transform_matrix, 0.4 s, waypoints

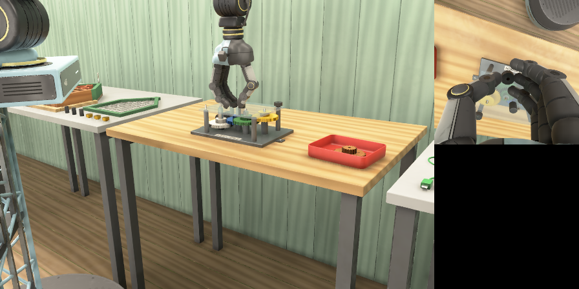R 624 74 145, 0 0 -100, -81 59 0, 21, tips 0 -20 174, 30 14 176, 0 24 179, -30 14 176. Base. Camera 354 -1092 387, 17 94 -30, 98 -19 -3
matrix: -0.588 -0.809 0.001 0.624 -0.809 0.588 0.001 0.074 -0.002 0.000 -1.000 0.145; gripper: 0.021; thumb: 0.000 -0.020 0.174; index: 0.030 0.014 0.176; middle: 0.000 0.024 0.179; ring: -0.030 0.014 0.176
base: 0.000 0.000 0.000

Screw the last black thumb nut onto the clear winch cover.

matrix: -0.469 -0.883 0.001 0.588 -0.883 0.469 0.001 0.161 -0.002 -0.001 -1.000 0.174; gripper: 0.006; thumb: 0.000 -0.014 0.173; index: 0.030 0.015 0.176; middle: 0.000 0.011 0.175
